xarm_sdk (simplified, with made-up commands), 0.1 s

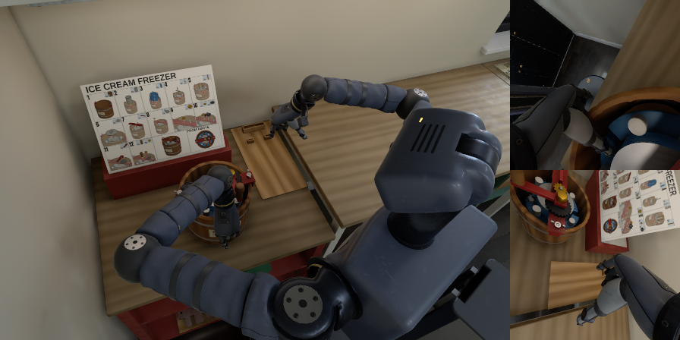R 527 -197 283, -13 -27 -95, 77 57 -27, 68, tips 15 -10 124, 15 102 125, 6 44 74, -10 40 66, -21 39 60. L 435 116 130, 16 -35 -92, 73 -58 35, 70, tips 15 11 123, 15 -104 124, 6 -44 74, -9 -40 66, -21 -39 60. Base. Camera 24 408 1063, 45 -43 -78, -63 -78 6
right.set_servo_cartesian([526.6, -197.3, 283.2, -164.2, 7.7, 128.7])
right.set_gripper_position(603)
right.move_thumb(15.2, -10.2, 123.6)
right.move_index(15.0, 102.0, 124.9)
right.move_middle(6.3, 43.7, 74.2)
right.move_ring(-9.9, 40.5, 66.0)
right.move_little(-21.1, 38.9, 59.9)
left.set_servo_cartesian([435.3, 115.8, 130.2, 159.5, 9.5, 48.0])
left.set_gripper_position(623)
left.move_thumb(15.0, 11.4, 123.3)
left.move_index(15.4, -104.0, 124.3)
left.move_middle(6.0, -43.8, 74.3)
left.move_ring(-9.5, -40.2, 66.5)
left.move_little(-21.0, -38.8, 60.0)
base.move(0.0, 0.0, 0.0)

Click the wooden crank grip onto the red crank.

right.set_servo_cartesian([526.7, -197.3, 283.0, -164.2, 7.7, 128.7])
right.move_thumb(14.5, -9.6, 123.9)
right.move_index(14.8, 103.0, 124.5)
right.move_ring(-9.9, 40.5, 65.3)
right.move_little(-20.9, 38.8, 59.9)
left.set_servo_cartesian([434.5, 115.3, 126.0, 159.6, 9.5, 48.0])
left.set_gripper_position(613)
left.move_thumb(14.8, 9.9, 123.8)
left.move_index(15.1, -103.5, 125.0)
left.move_middle(6.3, -43.4, 74.8)
left.move_ring(-9.5, -40.2, 66.4)
left.move_little(-20.8, -38.8, 59.9)
